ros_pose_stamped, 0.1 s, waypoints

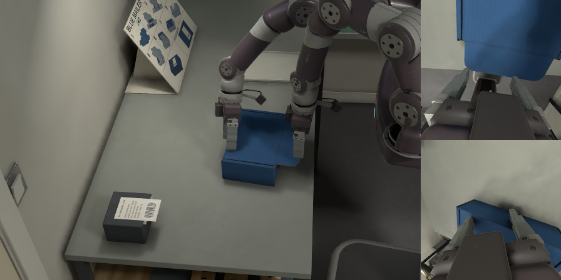R 554 24 75, -2 39 -92, 37 -85 -37, 81. L 339 28 117, 1 1 -100, 1 -100 -1, 94. Base. Camera 160 1284 1321, 25 -69 -68, -96 -28 -7
right_pose: {position: {x: 0.5538, y: 0.0236, z: 0.0753}, orientation: {x: -0.962, y: -0.187, z: -0.029, w: 0.199}}
right_gripper: {position: 0.0814}
left_pose: {position: {x: 0.3387, y: 0.0277, z: 0.1168}, orientation: {x: -1.000, y: -0.006, z: -0.006, w: 0.004}}
left_gripper: {position: 0.0940}
base: {forward: 0.0000, left: 0.0000, turn_left: 0.000}

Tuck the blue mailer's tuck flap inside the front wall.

right_pose: {position: {x: 0.5543, y: 0.0236, z: 0.0692}, orientation: {x: -0.964, y: -0.186, z: -0.032, w: 0.188}}
right_gripper: {position: 0.0803}
left_pose: {position: {x: 0.3415, y: 0.0171, z: 0.0385}, orientation: {x: -1.000, y: -0.006, z: -0.003, w: -0.001}}
base: {forward: 0.0001, left: -0.0003, turn_left: -0.001}
